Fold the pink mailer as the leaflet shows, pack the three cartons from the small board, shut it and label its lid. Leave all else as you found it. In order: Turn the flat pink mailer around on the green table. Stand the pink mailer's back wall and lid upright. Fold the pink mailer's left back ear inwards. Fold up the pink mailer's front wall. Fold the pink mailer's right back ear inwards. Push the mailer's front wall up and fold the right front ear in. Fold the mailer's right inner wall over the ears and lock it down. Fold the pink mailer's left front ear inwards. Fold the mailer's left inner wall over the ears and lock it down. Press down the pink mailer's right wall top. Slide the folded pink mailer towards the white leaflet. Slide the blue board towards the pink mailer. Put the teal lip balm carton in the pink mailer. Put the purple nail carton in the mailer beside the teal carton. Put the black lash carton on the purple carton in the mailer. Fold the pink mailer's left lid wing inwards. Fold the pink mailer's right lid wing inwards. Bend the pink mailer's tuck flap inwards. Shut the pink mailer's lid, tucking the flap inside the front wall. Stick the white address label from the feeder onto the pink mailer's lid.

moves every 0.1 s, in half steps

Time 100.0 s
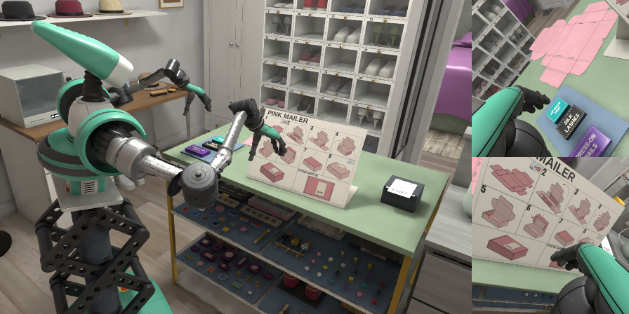C526 R531640541500600500585500552096t515488623i521606624m504606625r487607622l472604602e481623454 L462634631500600499415500448096t515512623i521394624m504394625r487393622l472396602e372623652

hold
B499503500
B496511500
B492522500
B488532500
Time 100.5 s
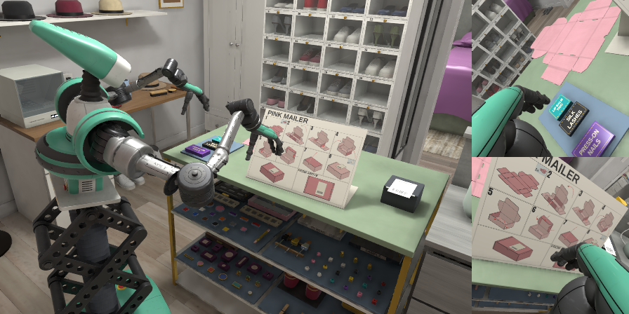C526 R527641544500600500585500552096t515488623i521606624m504606625r487607622l472604602e477623457 L458634634500600500415500448096t515512623i521394624m504394625r487393622l472396602e369623655

R490494507 B485539500
B483545500
B483548499
B483547499
B484543500
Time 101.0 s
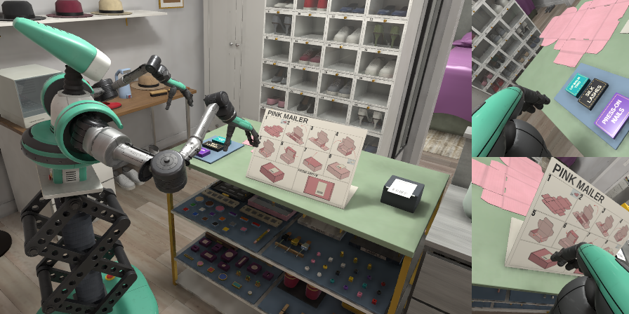C526 R506640561500600500585500552096t515488623i521606624m504606625r487607622l472604602e458623472 L438634651500600499415500448096t515512623i521394624m504394625r487393622l472396602e350623670

B486537500
B489529500
B493519500
B497509500
B499505497
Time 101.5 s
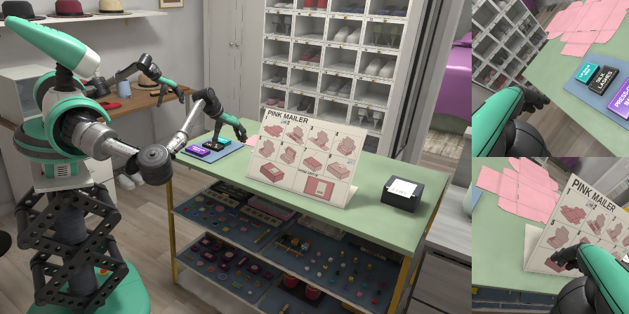C526 R497640568500600500585500552096t515488623i521606624m504606625r487607622l472604602e448623480 L429634658500600499415500448096t515512623i521394624m504394625r487393622l472396602e339623679

B499507492
B498513486
B498518481
B497523475
B497528469
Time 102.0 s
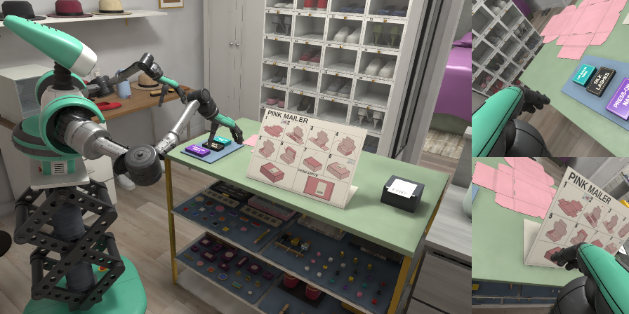C526 R492640564500600500589500546096t515488623i521606624m504606625r487607622l472604602e439623481 L430634659500600499411500454096t515512623i521394624m504394625r487393622l472396602e341623685

B497533464
B497537460
B496542455
B495546451
B495550447
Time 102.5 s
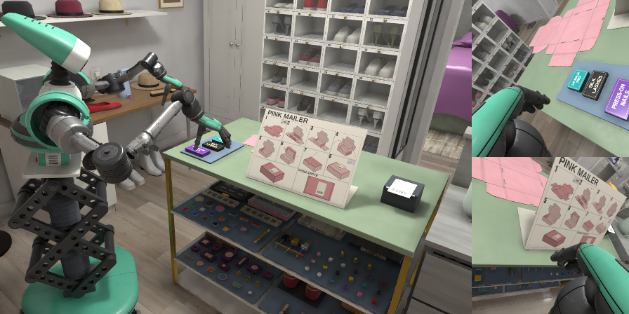C526 R480640558500600500595500532096t515488623i521606624m504606625r487607622l472604602e415623484 L434634661500600499405500468096t515512623i521394624m504394625r487393622l472396602e350623700

B495553443
B495556440
L501500502 B495559437
B495561435
B495563433
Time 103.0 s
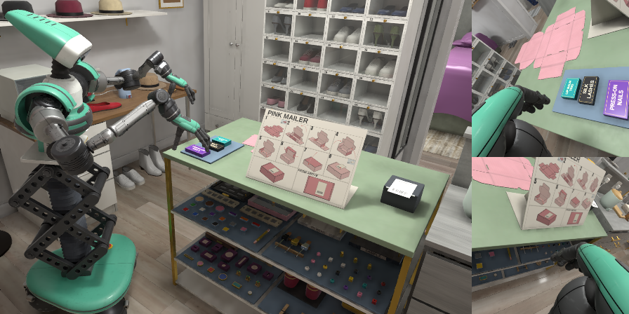C526 R461640553500600500600500510096t515488623i521606624m504606625r487607622l472604602e382623495 L439634664500600499400500490096t515512623i521394624m504394625r487393622l472396602e365623720

B495564432
B495565431
B495565431
B495565431
B495564431
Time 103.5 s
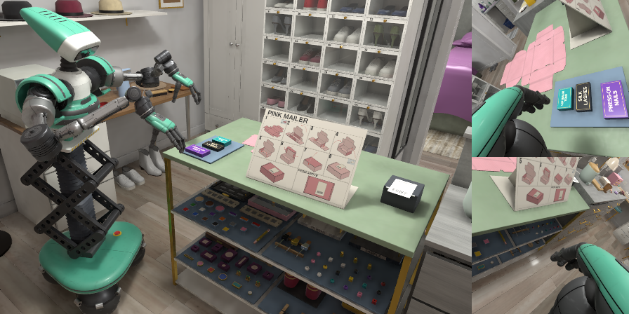C526 R440640553500600500599500485096t515488623i521606624m504606625r487607622l472604602e348623516 L445634666500600499401500515096t515512623i521394624m504394625r487393622l472396602e388623739

B495563432
B495562433
B495560435
B495558438
B495556441
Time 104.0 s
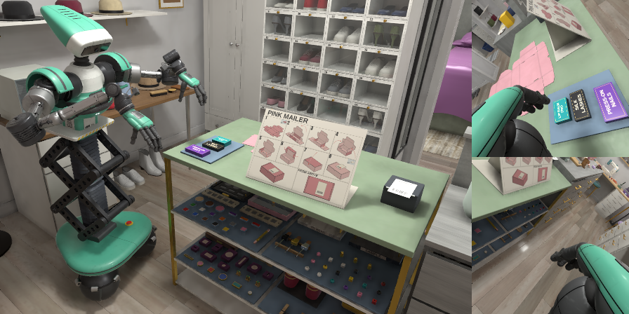C526 R420640558500600500593500462096t515488623i521606624m504606625r487607622l472604602e322623543 L452634666500600500407500538096t515512623i521394624m504394625r487393622l472396602e413623750

B496553444
B496549448
B496545452
B496541456
B496536461
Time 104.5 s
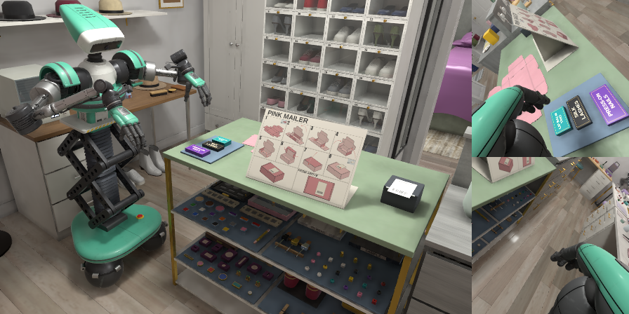C526 R406640564500600500584500447096t515488623i521606624m504606625r487607622l472604602e307623568 L457634665499600500415500553096t515512623i521394624m504394625r487393622l472396602e434623755

B496532466
B497527471
B497522476
B498517482
B498512487
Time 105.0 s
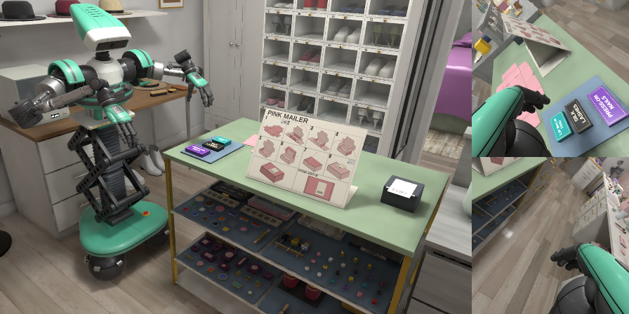C526 R400640568500600500580500440096t515488623i521606624m504606625r487607622l472604602e300623583 L459634665499600500420500560096t515512623i521394624m504394625r487393622l472396602e446623756

B499506493
B500503498
B502507501
B503514502
B505522503
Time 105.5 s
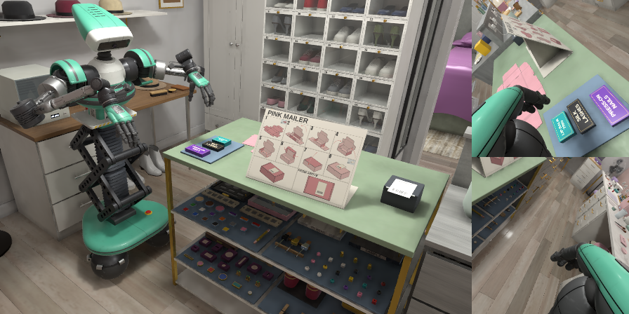C526 R402641570500600500579500439096t515488623i521606624m504606625r487607622l472604602e302623586 L462634666500600500421500561096t515512623i521394624m504394625r487393622l472396602e449623758

B507530505
B508537505
B509544506
B511550506
B512556507
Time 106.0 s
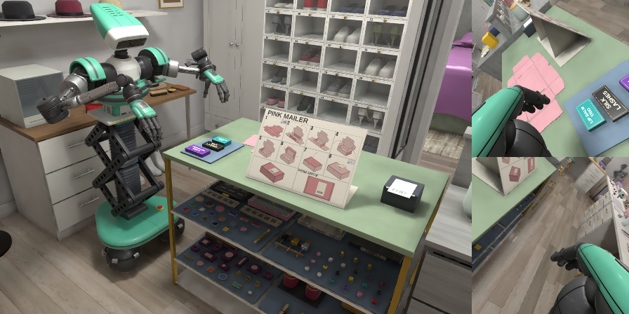C526 R419641585500600500580500440096t515488623i521606624m504606625r487607622l472604602e320623599 L477634682500600500420500560096t515512623i521394624m504394625r487393622l472396602e464623773

B513560508
B514565509
B515568509
B515571509
B515572509
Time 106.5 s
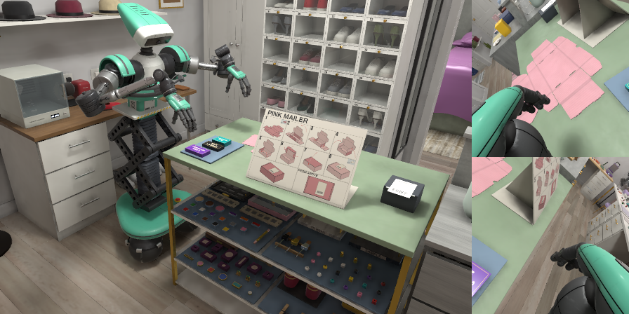C526 R453641613500600500582500443096t515488623i521606624m504606625r487607622l472604602e350623621 L508634712499600500418500557096t515512623i521394624m504394625r487393622l472396602e488623799

B515574510
B515573510
B515572509
B515570509
B515568509
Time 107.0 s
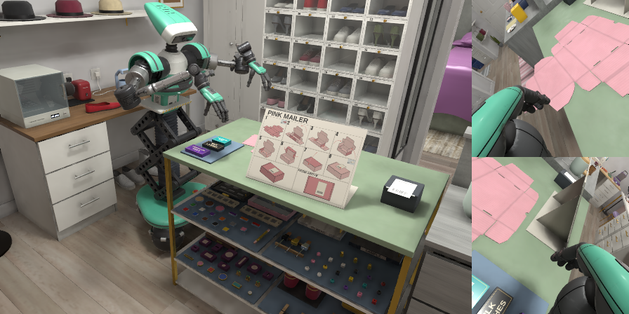C526 R482640639500600500584500446096t515488623i521606624m504606625r487607622l472604602e382623646 L534634740499600500416500554096t515512623i521394624m504394625r487393622l472396602e514623830

B514565509
B513560508
B511555507
B510549506
B509543505
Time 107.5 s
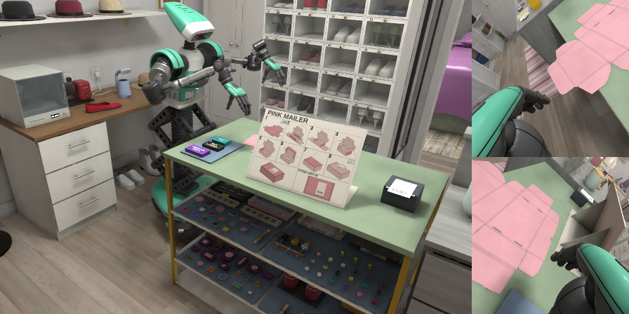C526 R510640665500600500585500448096t515488623i521606624m504606625r487607622l472604602e407623668 L559634767499600499414500552096t515512623i521394624m504394625r487393622l472396602e534623855

B508536505
B506529504
B505522503
B503514502
hold
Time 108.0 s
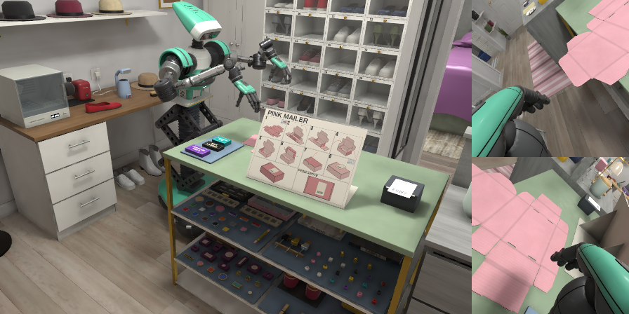C526 R520640675500600500586500449096t515488623i521606624m504606625r487607622l472604602e419623678 L568634778499600499414500551096t515512623i521394624m504394625r487393622l472396602e543623866

hold
hold
hold
R504502507504500498500
R506504515508500498500
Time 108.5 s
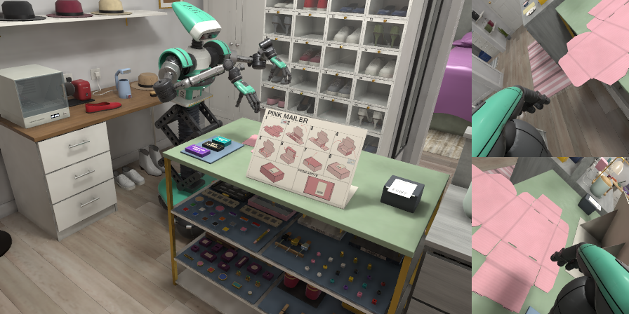C526 R520641676501600501586500449096t515488623i521606624m504606625r487607622l472604602e419623678 L567634777499600500414500551096t515512623i521394624m504394625r487393622l472396602e544623867

R508508523515500494500
R509512529521502493500
R512516539529504491500e494506501
R515516549536504490500e494504501
R516516557544506488500e492506502
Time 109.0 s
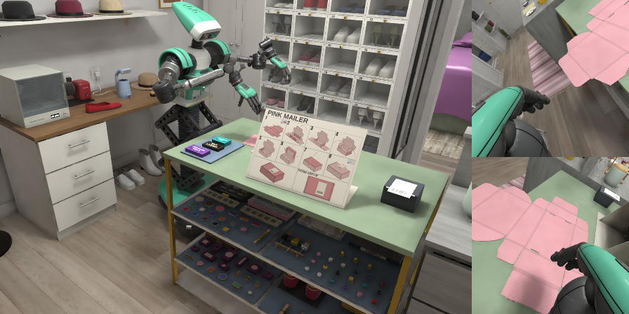C526 R523644686507596525585507448096t515488623i521606624m504606625r487607622l472604602e418625678 L567634777499600500414500551096t515512623i521394624m504394625r487393622l472396602e544623867

R517514566551510489500e492508502
R517508570560512489500e492510502
R517502575568514491500e490512503
R517494575575518492500e488512504
R516484573581524495500e486512503
